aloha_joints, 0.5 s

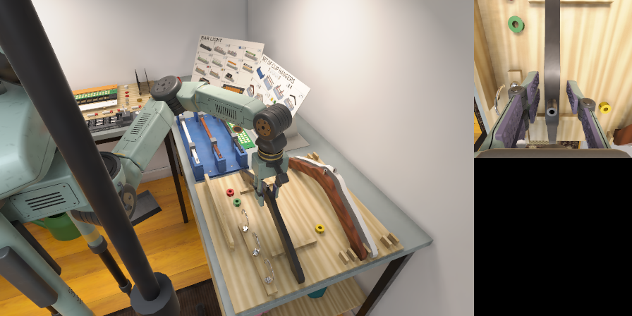R joints -53 108 77 115 68 94 28, 639 -57 112, 0 0 -100, 100 -4 0, 38. Torso joints 603. Base. Camera 376 -520 681, 27 73 -63, 93 -37 -3
[-0.933, 1.886, 1.338, 2.010, 1.185, 1.640, 0.485, 0.32, 0.603, 0.000, 0.000, 0.000]

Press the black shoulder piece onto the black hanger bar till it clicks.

[-0.934, 1.885, 1.339, 2.010, 1.186, 1.639, 0.484, 0.00, 0.603, 0.000, 0.000, 0.000]
